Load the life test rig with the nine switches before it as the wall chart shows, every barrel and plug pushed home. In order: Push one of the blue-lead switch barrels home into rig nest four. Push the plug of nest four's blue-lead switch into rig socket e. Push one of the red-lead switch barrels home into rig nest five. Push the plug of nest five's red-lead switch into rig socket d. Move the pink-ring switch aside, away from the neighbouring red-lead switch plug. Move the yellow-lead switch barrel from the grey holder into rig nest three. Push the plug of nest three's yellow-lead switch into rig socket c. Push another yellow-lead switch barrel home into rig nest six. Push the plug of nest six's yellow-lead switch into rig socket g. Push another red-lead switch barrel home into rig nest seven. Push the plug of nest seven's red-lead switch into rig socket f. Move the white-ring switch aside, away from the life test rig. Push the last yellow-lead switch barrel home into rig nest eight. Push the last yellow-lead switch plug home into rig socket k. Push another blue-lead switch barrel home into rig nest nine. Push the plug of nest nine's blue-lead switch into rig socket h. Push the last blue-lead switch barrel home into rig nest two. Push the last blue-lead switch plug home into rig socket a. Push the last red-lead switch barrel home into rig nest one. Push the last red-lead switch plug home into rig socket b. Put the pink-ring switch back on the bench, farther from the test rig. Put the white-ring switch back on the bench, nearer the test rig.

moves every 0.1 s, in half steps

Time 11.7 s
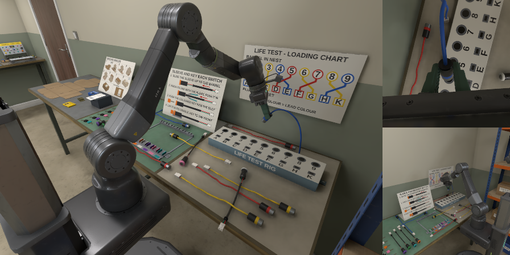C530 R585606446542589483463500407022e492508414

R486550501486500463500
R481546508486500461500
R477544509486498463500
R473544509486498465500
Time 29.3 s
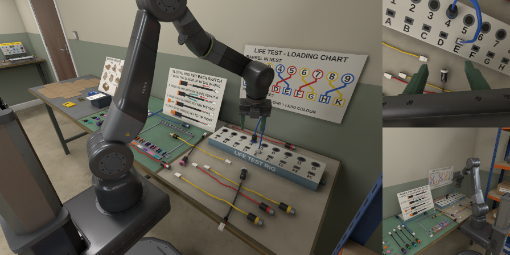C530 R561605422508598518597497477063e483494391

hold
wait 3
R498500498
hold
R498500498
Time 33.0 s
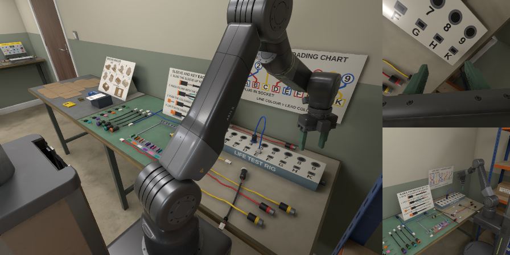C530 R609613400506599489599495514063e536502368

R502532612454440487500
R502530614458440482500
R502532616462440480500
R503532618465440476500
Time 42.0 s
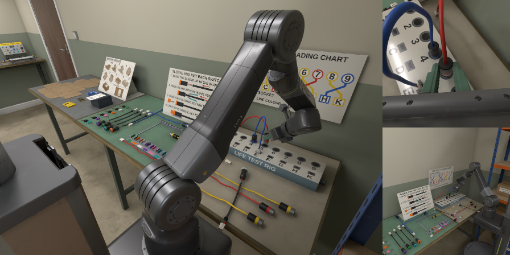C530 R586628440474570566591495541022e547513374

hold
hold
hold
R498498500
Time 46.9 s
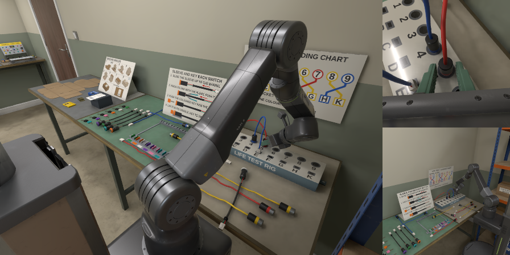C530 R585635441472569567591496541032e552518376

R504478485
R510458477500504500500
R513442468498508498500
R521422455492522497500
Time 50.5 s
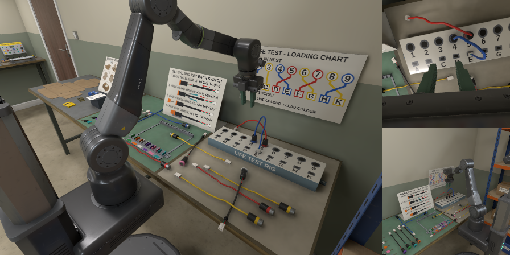C530 R559590450515598511568498427032e476495405

B500534500
B500523500
B500511500
hold
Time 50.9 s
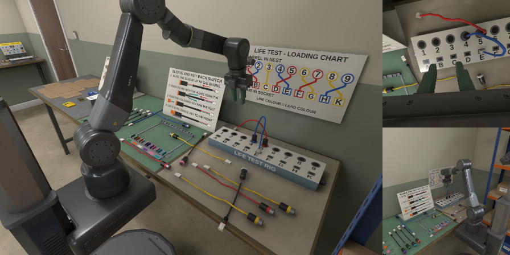C530 R553590455515598510568497427032e468495412

hold
R500510496500506502500 B500500500
R498524498498516502500
R501542506497534506500
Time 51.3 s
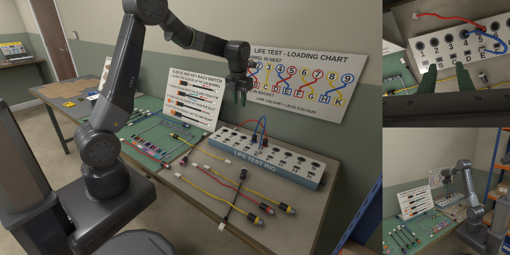C530 R554594455514599509562498421032e469496413

R506554517495552511500
R511558531494570515500
R515556543496584517500
R515552549498590518500
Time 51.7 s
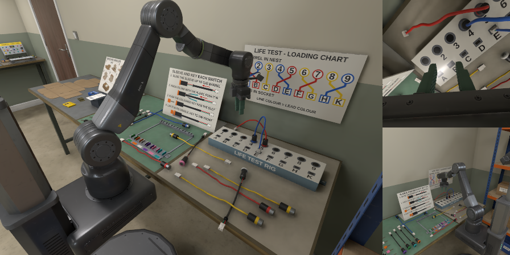C530 R557607462504600500512499401032e478506423

R516546553502592518500
R518544558504592518500
R519544560508590517500
R519546560512590515500
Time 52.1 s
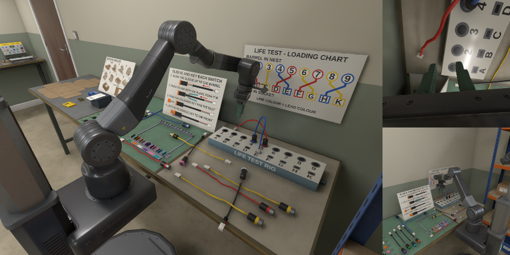C530 R561617475492600505447499415032e489519432

R519546560513588513500
R516546555513578509500
R513546547511564507500
R507538531508540503500
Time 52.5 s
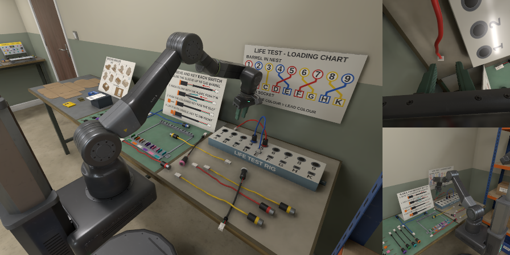C530 R564627486490598517411499454032e495529436

R502528516504520502500
R498512504
R498504500
hold
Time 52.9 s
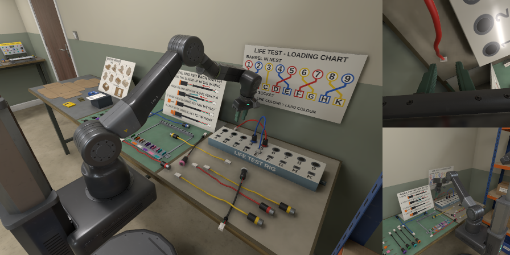C530 R565630487491598519409500458032e496531437

hold
R488514515506500501525
R477532529512498503500
R477546529510498503500
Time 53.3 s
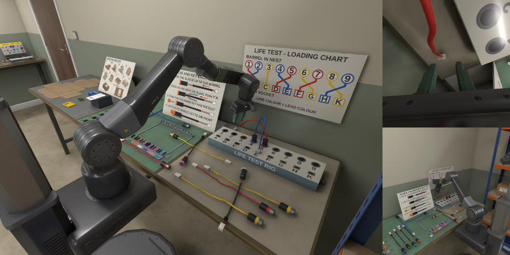C530 R562635491489597524409501458032e496532438

R484548518508498501500
R491544509
R496534502
R498526500
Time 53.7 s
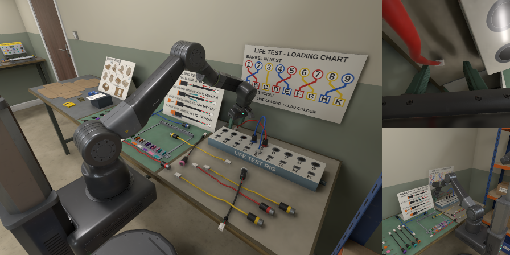C530 R560644493489596526410501457057e497536441

R498522498
R498518498
R500514500
hold
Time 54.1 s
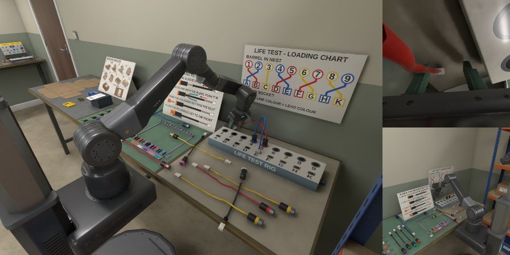C530 R561648493489596526410501457057e498539441

hold
R498498498500500500460
R498498498500500500460
R498498498500500500460
hold
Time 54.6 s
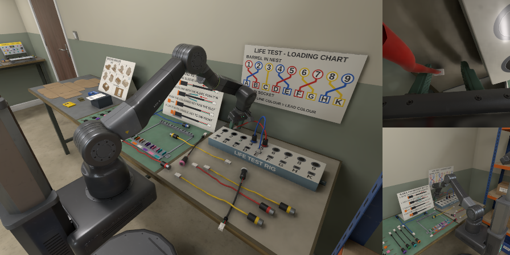C530 R560648493489596526410501457039e498539441

R498498500500500500460
R498498500500500500472
hold
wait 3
R498498498500500500540
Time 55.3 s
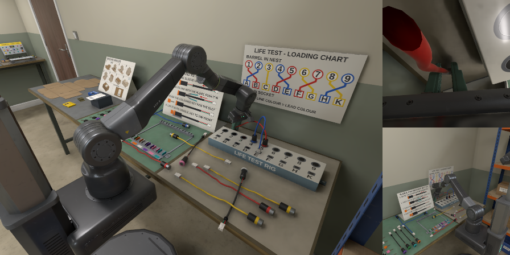C530 R560648493489596526410501457016e498539441

R498498498500500500540
R498498498500500500540
R498498500500500500527
hold
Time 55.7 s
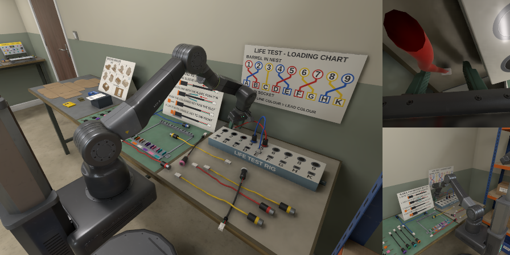C530 R560648493489596526410501457056e498539441

hold
R500492498
R500482498
R498466498
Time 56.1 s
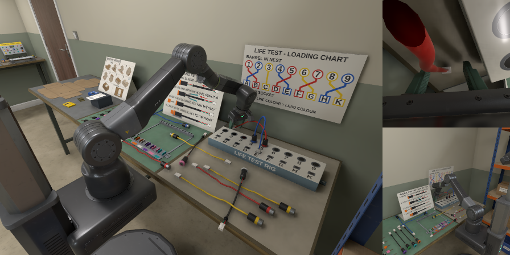C530 R561646493488596526410501457057e498538441

R498452498
R498444498
R498444498
R500448500
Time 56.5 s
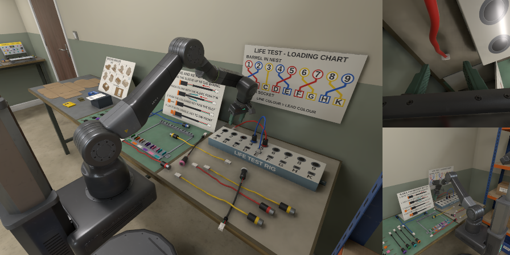C530 R560636493489596526410501457057e496533439

R500460500
R498474498
hold
hold
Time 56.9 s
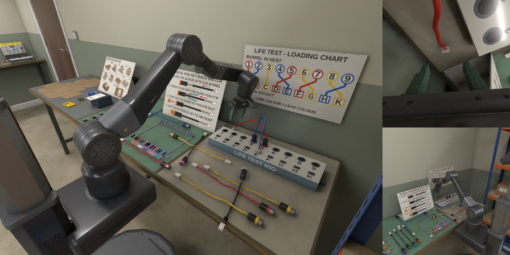C530 R560630493489596526410501457057e494530438

hold
R501514506500494498486
R501530512499490494500
R501546512499490494500
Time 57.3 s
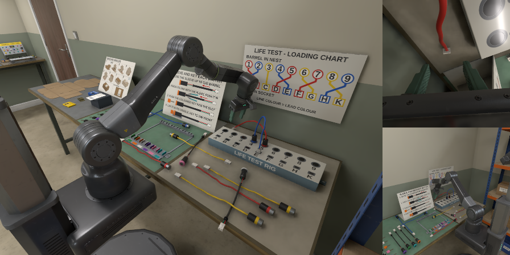C530 R561633494489596525411502454057e495532439

R499550508500494496500
R500544504
R498532500
R498526498
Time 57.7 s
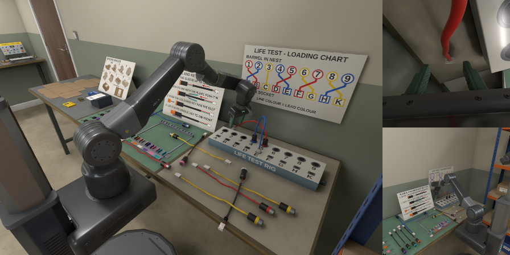C530 R561643495490596525413504451057e497538442

R498524498
R500518500
R500512500
R498506500
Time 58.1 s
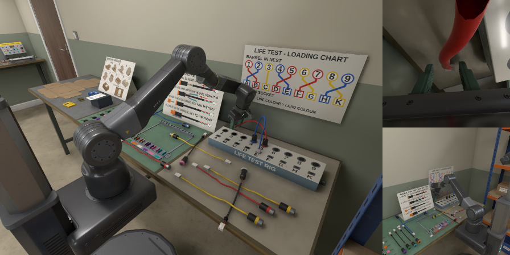C530 R561647495490596525413504451043e498540443

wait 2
R498498498500500500460
R498498498500500500460
R500498500500500500460
hold
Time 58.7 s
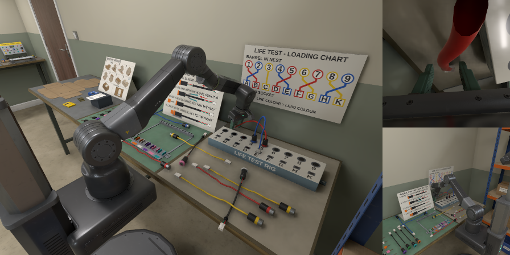C530 R561647495490596525413503452043e498540443

hold
R498498498500500500473
hold
hold
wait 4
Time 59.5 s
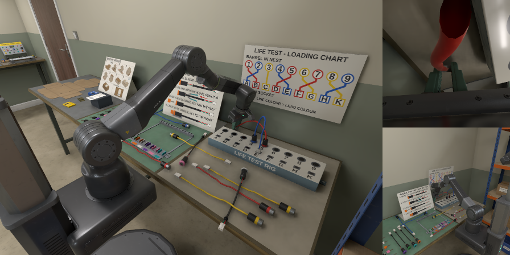C530 R561648495490596525413503451016e498540443

R498488498500498500500
R497474494502496500500
R498456482502492500500
R498440466502484502500
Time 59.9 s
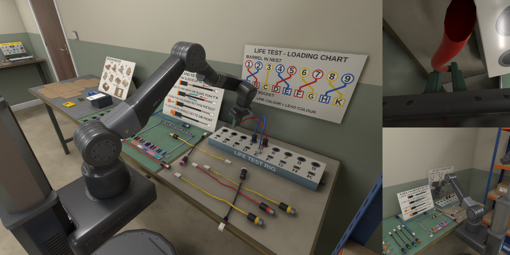C530 R561641493489596525415504447016e497537441

R498430440505468506500
R495428416507456507500
R494432402507448507500
R493436394503440508500
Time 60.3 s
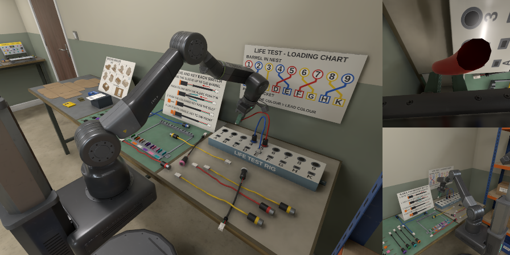C530 R561626475477594524437504422016e498528431

R492442392501434506500
R490442392498430502500
R483442399495424492500
R480440410494420481500
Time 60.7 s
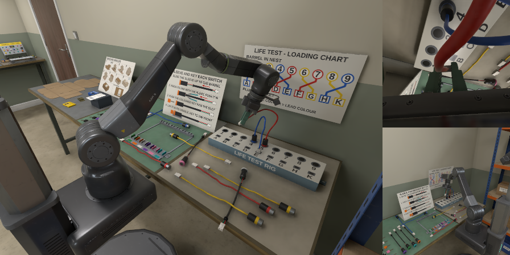C530 R559614453471595508485503401016e497520422

R480448430497420468500
R484460447501424458500
R490480463507432451500
R499500472515440450500
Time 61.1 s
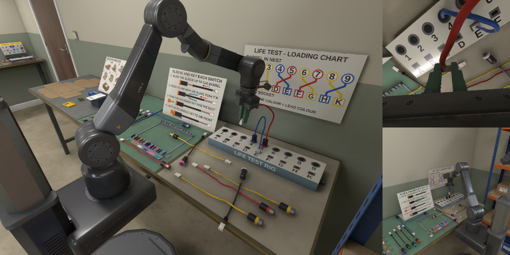C530 R556608443500600502539502408016e482505415

R510522477521446451500
R518540478525450455500
R522556480526456461500
R524568481525464469500
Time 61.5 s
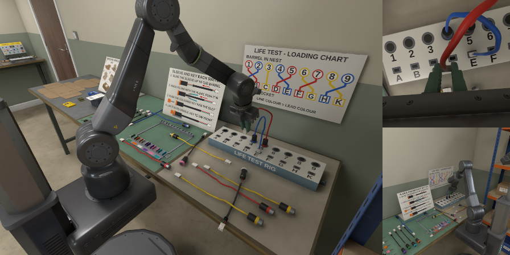C530 R561618438526593525569501428016e478500408

R523570489518476478500
R520564496513486487500
R512548503507492493500
R504530504
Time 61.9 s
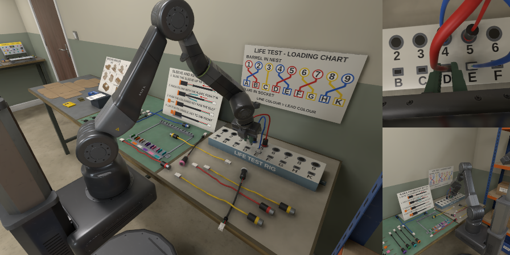C530 R565630438531588535576500435016e487506408

R498512502
hold
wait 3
R498500500
R498504500
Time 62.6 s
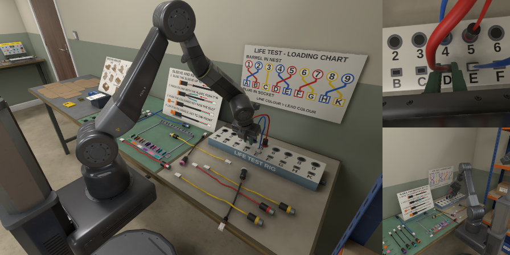C530 R565632438531588535576500435016e489507408

R498508500498500500500
R498508500
R498508500
R498508498
